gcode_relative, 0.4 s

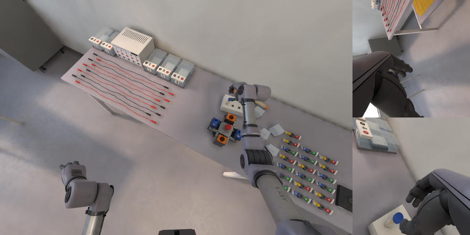R 641 -366 170, 0 0 -100, 99 15 0, 34, tips 14 23 124, 23 71 125, 5 72 125, -11 40 66, -27 38 59. L 189 449 262, -34 69 -63, -94 -21 27, 96, tips 15 12 123, 26 -105 124, 5 -106 125, -16 -106 122, -40 -102 103. Base. Camera 216 -2 916, 36 -1 -93, -3 -100 0

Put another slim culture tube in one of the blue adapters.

T1 G91 G1 X-0.6 Y0.3 Z-32.2 A0.0 B0.0 C0.0 S33.8
